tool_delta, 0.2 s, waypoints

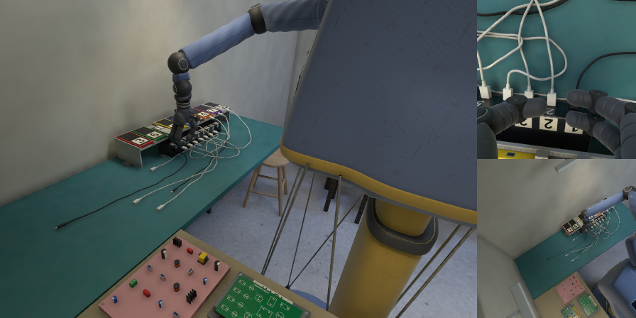R -224 556 1129, -2 100 10, -52 7 -85, 23, tips 0 -23 158, 15 22 160, -15 23 160. Base. Camera 629, 3 49 87, 100 -5 0

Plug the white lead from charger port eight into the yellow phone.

R509529479501503501499t500500500i500500500m500498500 B500500500
